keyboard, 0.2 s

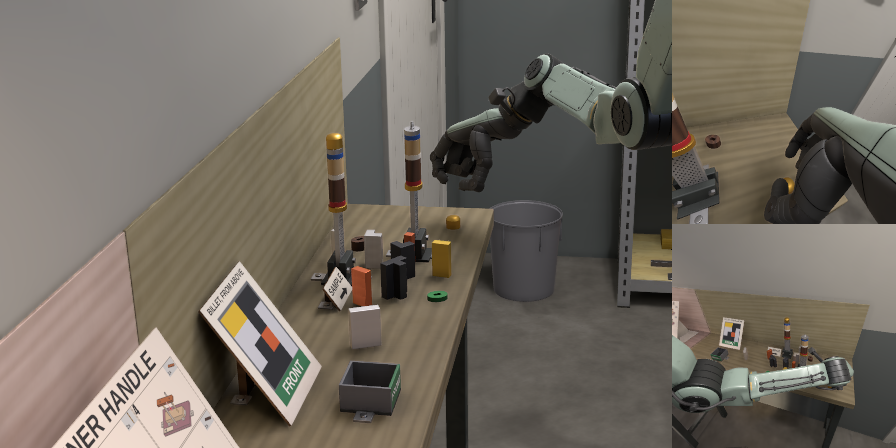R 178 665 1903, -35 91 -25, -58 0 82, 20, tips 22 28 129, 23 84 130, 8 52 89, -13 49 80. Camera 748, -2 36 93, 100 5 0

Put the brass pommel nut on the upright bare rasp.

> d11 f23 w11 e5
